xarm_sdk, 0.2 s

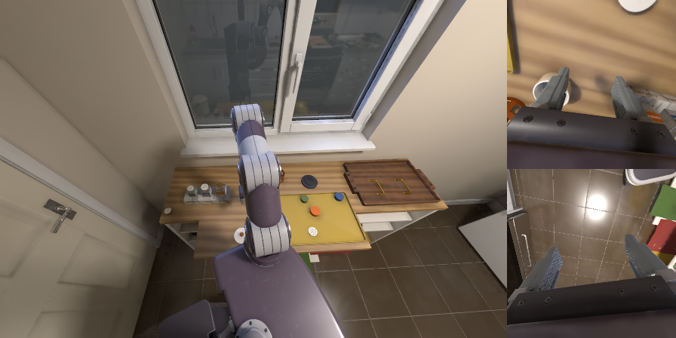R 238 -498 1083, 0 0 -100, 0 100 0, 94. L 117 461 971, -1 1 -100, -96 29 1, 64. Base. Head 67 52. Camera -30 70 1764, 25 57 -78, 92 -40 0
right.set_servo_cartesian([237.8, -498.4, 1082.9, 180.0, -0.1, -180.0])
right.set_gripper_position(850)
left.set_servo_cartesian([116.5, 461.5, 970.7, 179.5, 0.4, -106.7])
left.set_gripper_position(581)
base.move(0.0, 0.0, 0.0)
head.move(66.5, 51.6)

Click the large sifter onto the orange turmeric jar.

right.set_servo_cartesian([238.0, -498.3, 1082.9, 180.0, -0.1, -180.0])
left.set_servo_cartesian([162.3, 418.5, 961.0, 180.0, 0.3, -106.8])
head.move(66.4, 51.6)
